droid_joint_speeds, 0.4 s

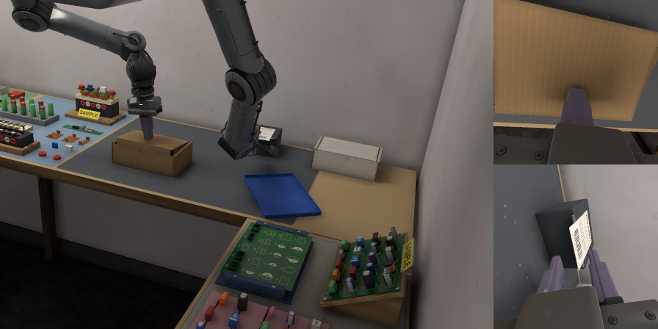R joints 15 24 -64 49 38 4 -33, 562 -271 92, 95 7 -30, 30 2 95, 34. L joints 40 18 -78 77 -62 -38 131, 378 27 108, 1 -13 -99, 0 -99 13, 0. Torso joints 774. Base. Camera -976 -685 736, 87 25 -42, 31 -95 9

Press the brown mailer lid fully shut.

[0.00, 0.00, 0.00, -0.01, 0.00, 0.00, 0.00, 0.64, -0.05, -0.01, -0.04, -0.07, 0.13, 0.01, -0.09, 1.00, 0.000, 0.000, 0.000, 0.000]
